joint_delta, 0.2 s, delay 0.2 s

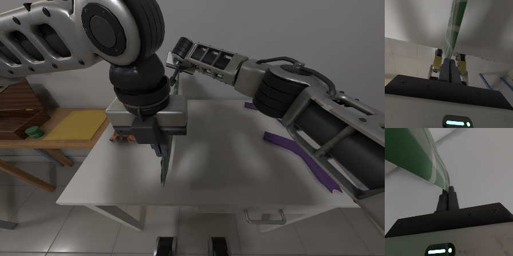R joints 89 -6 -85 41 -135 49 71, 727 60 370, 82 16 -54, 1 95 30, 3. L joints 100 28 -76 127 108 -99 100, 281 65 368, 1 0 -100, -1 -100 0, 3. Torso joints 376. Base. Head 0 45. Camera 121 2 594, 71 0 -71, 0 -100 0

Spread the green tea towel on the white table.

R432614472615436455556502 L458347385423404541552499 B500500500 E501499
